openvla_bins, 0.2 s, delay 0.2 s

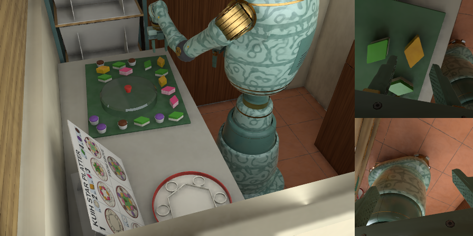R 229 -313 1892, -1 75 67, 56 -55 62, 110. L -88 -349 1775, 1 74 67, 98 -14 15, 50. Base. Camera 1034, 0 -74 -67

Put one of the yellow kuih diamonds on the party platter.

128 128 128 128 128 128 255 128 132 131 128 149 147 116 128 128 128
